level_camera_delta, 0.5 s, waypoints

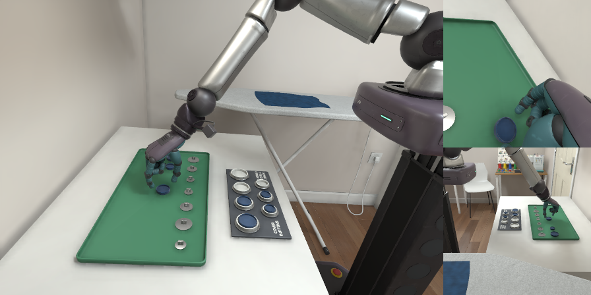R -126 394 571, 0 100 0, -85 0 -52, 30, tips 14 16 124, 15 77 125, 6 43 74, -10 40 66, -22 39 60. Camera 433, 4 44 90, 100 -8 0

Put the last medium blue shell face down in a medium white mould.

R500521500500500500491t500506500i500491500m500500500r500500500l500500500
